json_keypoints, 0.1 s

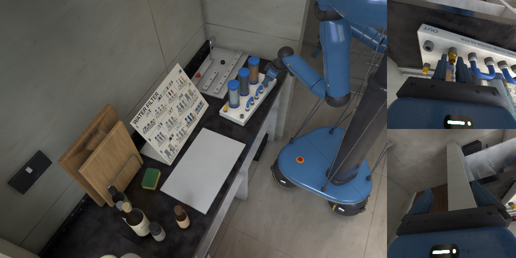R 355 -82 868, 27 13 -95, -43 90 0, 94. L 333 277 843, 33 21 -92, -55 84 0, 24. Base. Camera -616 1003 1988, 59 -17 -79, -43 -89 -13
{"right": {"points": [322.7, -98.0, 982.8, 379.8, -133.8, 868.3, 330.2, -31.1, 868.2]}, "left": {"points": [293.8, 251.2, 953.7, 320.9, 295.2, 843.2, 345.1, 258.2, 843.2]}, "base": [0.0, 0.0, 0.000]}

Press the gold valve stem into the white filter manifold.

{"right": {"points": [323.0, -97.9, 982.4, 380.1, -133.8, 867.9, 330.5, -31.1, 867.8]}, "left": {"points": [293.7, 251.4, 952.8, 320.0, 296.8, 842.3, 345.9, 256.8, 842.3]}}
